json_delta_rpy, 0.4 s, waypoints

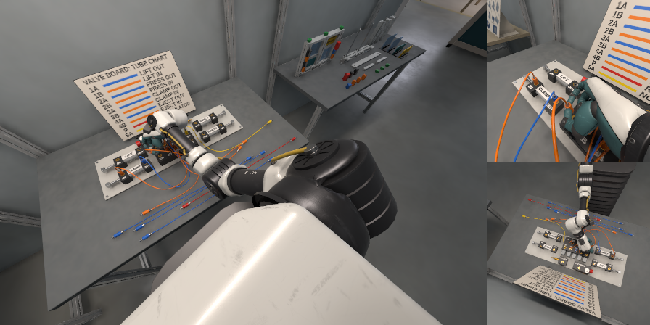R 607 -39 86, -15 53 -83, 97 26 -1, 3, tips 17 34 106, 19 58 108, 7 45 62, -10 43 56, -22 42 51. Base. Head -45 60. Camera 42 -50 695, 35 -35 -87, -71 -71 0

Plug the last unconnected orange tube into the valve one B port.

{"arm": {"position": {"x": 0.9, "y": -1.6, "z": -10.3}, "rotation": {"roll": -0.4, "pitch": -0.3, "yaw": -1.2}, "grip": 0.01, "thumb": {"thumb_x": 1.0, "thumb_y": 6.0, "thumb_z": -2.0}, "index": {"index_x": 1.0, "index_y": -7.0, "index_z": -4.0}, "middle": {"middle_x": 0.0, "middle_y": 0.0, "middle_z": -0.1}, "ring": {"ring_x": -0.2, "ring_y": 0.2, "ring_z": -0.2}, "little": {"little_x": 0.4, "little_y": 0.0, "little_z": -0.1}}}
